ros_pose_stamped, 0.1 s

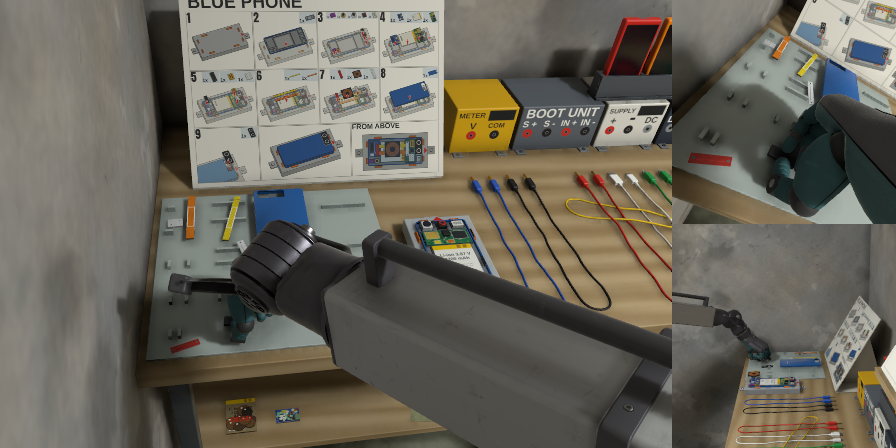R 696 -390 2, 16 11 -98, 31 -95 -6, 0, tips 17 36 105, 19 58 104, 6 36 87, -9 31 78, -18 32 70. Base. Camera 487 56 588, 15 -74 -65, -97 -25 6
pose: {position: {x: 0.6959, y: -0.3899, z: 0.0018}, orientation: {x: -0.983, y: -0.154, z: -0.090, w: 0.043}}
gripper: {position: 0.0000}
thumb: {thumb_x: 0.0174, thumb_y: 0.0356, thumb_z: 0.1048}
index: {index_x: 0.0190, index_y: 0.0578, index_z: 0.1041}
middle: {middle_x: 0.0062, middle_y: 0.0365, middle_z: 0.0868}
ring: {ring_x: -0.0090, ring_y: 0.0312, ring_z: 0.0783}
little: {little_x: -0.0181, little_y: 0.0320, little_z: 0.0698}
base: {forward: 0.0000, left: 0.0000, turn_left: 0.000}

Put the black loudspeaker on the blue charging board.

pose: {position: {x: 0.6959, y: -0.3900, z: 0.0013}, orientation: {x: -0.983, y: -0.153, z: -0.090, w: 0.044}}
thumb: {thumb_x: 0.0174, thumb_y: 0.0364, thumb_z: 0.1027}
index: {index_x: 0.0190, index_y: 0.0557, index_z: 0.1026}
middle: {middle_x: 0.0062, middle_y: 0.0350, middle_z: 0.0843}
ring: {ring_x: -0.0085, ring_y: 0.0307, ring_z: 0.0758}
little: {little_x: -0.0175, little_y: 0.0321, little_z: 0.0686}
base: {forward: 0.0001, left: 0.0001, turn_left: 0.000}
